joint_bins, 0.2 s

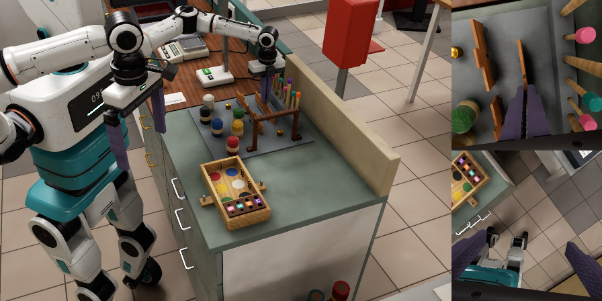R joints 152 25 -123 82 -37 100 -135, 411 -158 422, 0 0 -100, 0 -100 0, 128. L joints 97 85 -104 76 92 -84 -52, 388 616 74, 0 0 -100, 69 73 0, 4. Torso joints 400. Base. Camera 905 -733 1024, -35 68 -64, 89 45 -1

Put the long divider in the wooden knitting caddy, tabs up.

128 128 128 128 128 128 128 255 136 133 138 140 123 111 135 1 128 128 128 128
